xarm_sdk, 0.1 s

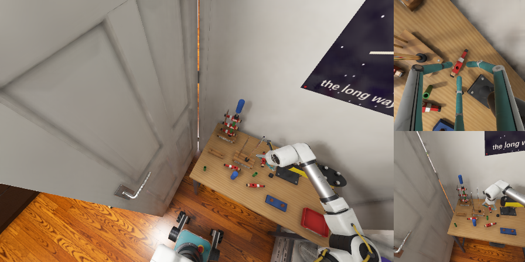R 695 -219 67, 34 0 -94, 14 -99 5, 41, tips 0 -27 199, 23 14 199, -23 13 199. Base. Camera 213 20 986, 46 21 -86, 40 -91 -1
arm.set_servo_cartesian([694.8, -218.9, 67.3, 176.8, -19.8, 9.1])
arm.set_gripper_position(198)
arm.move_thumb(0.0, -26.6, 199.3)
arm.move_index(23.3, 13.7, 199.4)
arm.move_middle(-23.4, 13.1, 199.5)
base.move(0.0, 0.0, 0.0)

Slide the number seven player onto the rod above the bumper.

arm.set_servo_cartesian([697.7, -219.3, 55.8, 176.4, -19.9, 8.3])
arm.set_gripper_position(197)
arm.move_thumb(0.0, -26.7, 199.0)
arm.move_index(22.7, 13.2, 200.1)
arm.move_middle(-23.2, 12.6, 199.6)
base.move(0.1, -0.1, 0.0)
